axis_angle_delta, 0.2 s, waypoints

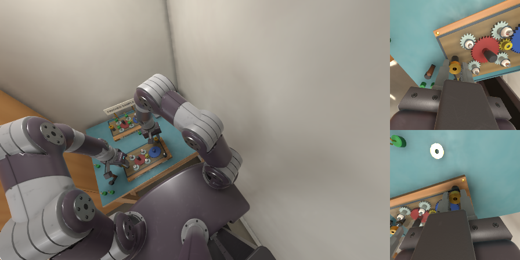R 442 -34 67, 0 -1 -100, -13 -99 0, 25. L 386 177 68, 1 -1 -100, -50 -86 0, 26. Base. Camera 0 -36 770, 44 -28 -85, -54 -84 0

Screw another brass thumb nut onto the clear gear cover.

right position: 0.0 0.0 -0.2; rotation: 0.01 -0.01 -1.00 26.5; gripper: 0.0
left position: 0.0 0.0 -0.2; rotation: 0.01 -0.01 -1.00 26.5; gripper: 1.7
base: 0.0 0.0 0.0
